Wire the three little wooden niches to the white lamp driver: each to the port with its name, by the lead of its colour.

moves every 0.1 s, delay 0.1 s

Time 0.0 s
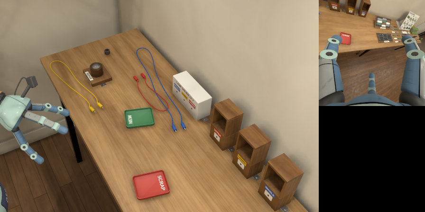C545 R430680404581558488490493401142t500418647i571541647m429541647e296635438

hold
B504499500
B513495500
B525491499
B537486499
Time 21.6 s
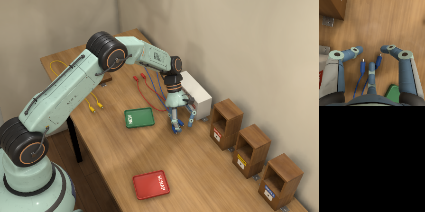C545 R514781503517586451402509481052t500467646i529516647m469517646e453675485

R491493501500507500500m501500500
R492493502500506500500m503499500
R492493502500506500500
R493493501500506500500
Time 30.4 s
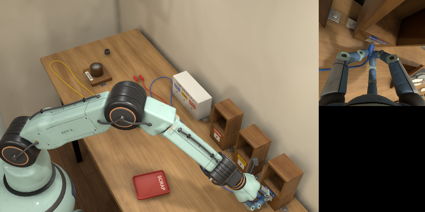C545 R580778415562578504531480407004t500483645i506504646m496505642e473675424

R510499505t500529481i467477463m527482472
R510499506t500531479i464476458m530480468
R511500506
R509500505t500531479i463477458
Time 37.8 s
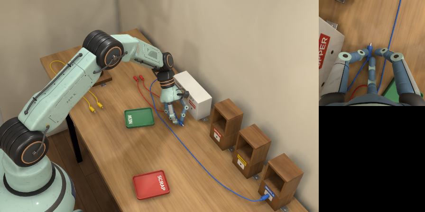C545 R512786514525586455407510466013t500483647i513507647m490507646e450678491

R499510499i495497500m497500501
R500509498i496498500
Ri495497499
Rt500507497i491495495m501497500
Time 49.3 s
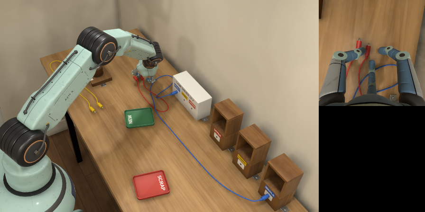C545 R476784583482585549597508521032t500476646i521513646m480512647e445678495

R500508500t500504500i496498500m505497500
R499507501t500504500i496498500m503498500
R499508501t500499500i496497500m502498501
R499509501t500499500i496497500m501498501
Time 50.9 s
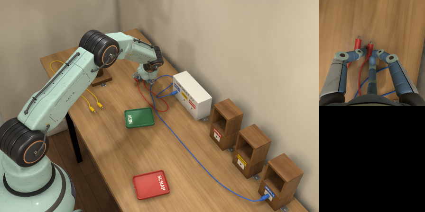C545 R476787583481585549597509522005t500480645i506502646m496503642e446681496

R499478494500502500500t500533478
R498471478498506500500t500530481i464480460m529481469
R497474461496511501500t500523487i468482469m524484478
R496481451496514502500
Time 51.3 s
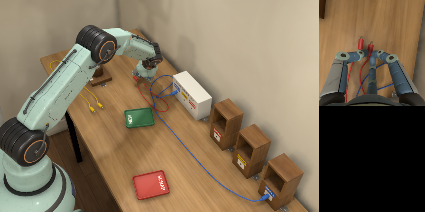C545 R475778576484586548598510515004t500482644i506503646m497504642e443668489

R497487448496515501500t500526485i466480464m527482474
R500490447496516500500t500529482i463479459m530481469
R505491447496517499500t500530480i462478455m531480466
R511494448496518498500
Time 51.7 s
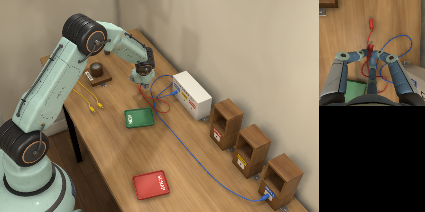C545 R476772554495588547599510491004t500482644i506503646m497504642e438653476

R516496450497518498500
R521498453497518497500
R525499455497519496500
R527500457498519496500
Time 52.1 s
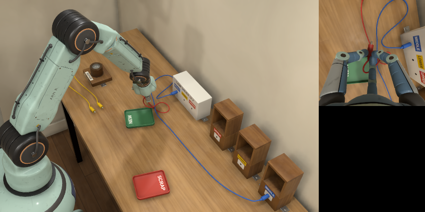C545 R485770530513590542592505461004t500482644i506503646m497504642e436646467

R528501458498518496500t500531479i462479457
R529502458498518495500
R529502458498518495500
R530502459497519495500
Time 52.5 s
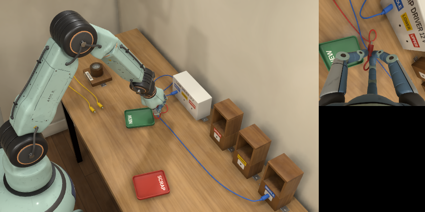C545 R499771511529589534578498437004t500482644i506503646m497504642e437644460

R531504461497518494500
R533506463497518493500
R535508464497518493500
R538510465498517492500
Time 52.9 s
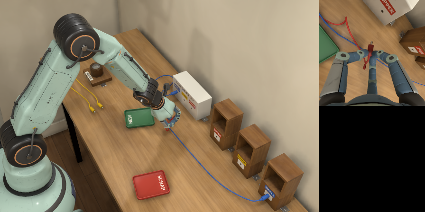C545 R514772494545587520557489419004t500482644i506503646m497504642e442646458

R540511467498516492500
R539511471499515492500
R535511475499514493500
R529509479498511494500
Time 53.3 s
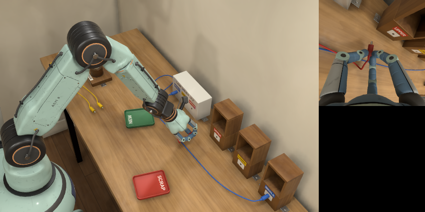C545 R529776482556582509539484409004t500482644i506503646m497504642e450652458

R523507484498508495500
R513503491499505496500t500529482i464479461m529481470
R504501498t500524487i469482470m524484478
Rt500522488i471483473m522485480
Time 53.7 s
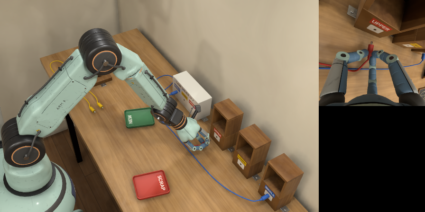C545 R537779476561579501528480406004t500482644i506503646m497504642e454656458

hold
hold
hold
R503499503501501499500
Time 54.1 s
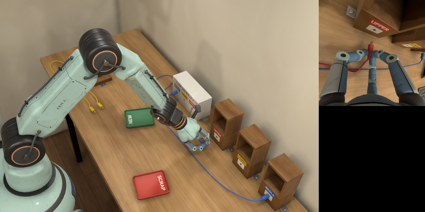C545 R537779476562579501528480406004t500482644i506503646m497504642e454656458

R507498506
R509498507501501499500
R509499506
R507500504
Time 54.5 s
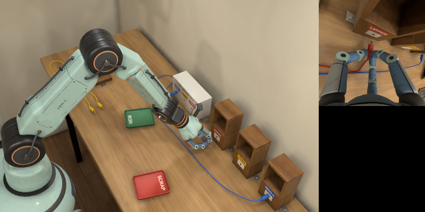C545 R540778478563578501526481405004t500482644i506503646m497504642e455657459

R506500503500500499500
R505499503
R504499503
R505500503
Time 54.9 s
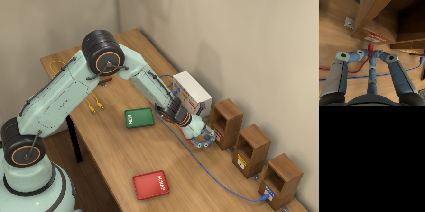C545 R542778480563577501526481405004t500482644i506503646m497504642e455658460

R506500503
R508500504t500524486i469482470m524484478
R509500505t500527484i466480465m527482473
R510500506t500530481i464479460m530480469
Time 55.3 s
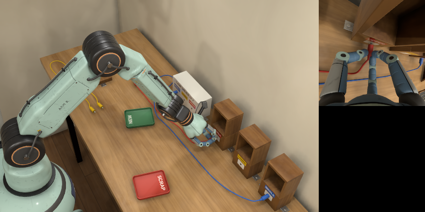C545 R544778481563578501526481405004t500482644i506503646m496504642e456659460

R510500505t500531479i463478457m531480466
R508499504
Rt500530480
R504499501m532479466
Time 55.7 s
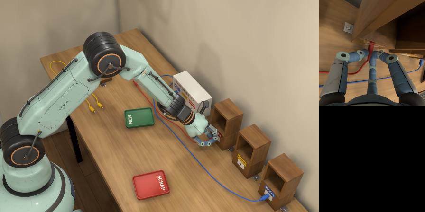C545 R545778481563578501526481405004t500483644i505504646m496505642e457660460

R499499499
R499499499
hold
hold
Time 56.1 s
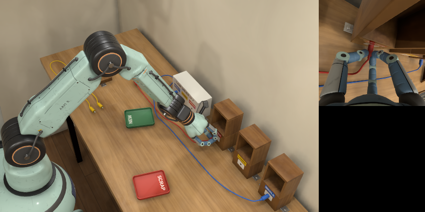C545 R545778481563578501526481405004t500483644i506504646m497504642e456659460

hold
hold
hold
hold
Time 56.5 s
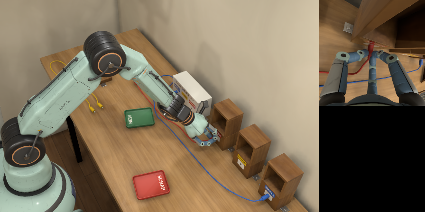C545 R545778481563577501526481405004t500483644i506503646m497504642e456659460

hold
hold
hold
hold
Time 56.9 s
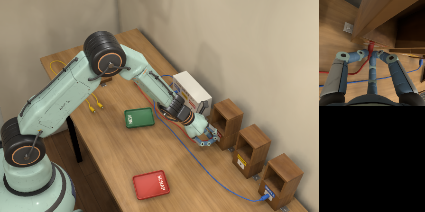C545 R545778481563577501526481405004t500483644i506503646m497504642e456659460

Rt500524485i470483469m524484476
Rt500505497i494496491m502497496
Rt500488502i518510500m480509504
Rt500484503i522513501m475512505
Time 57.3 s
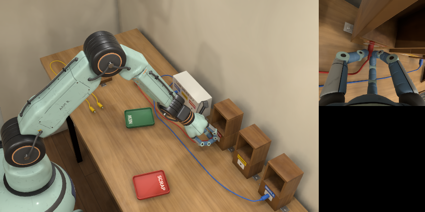C545 R545778481563577501526481405009t500480644i508504644m494506642e456659460

Rt500483503m477511505
Rt500492501
Rt500499500
Ri503501500
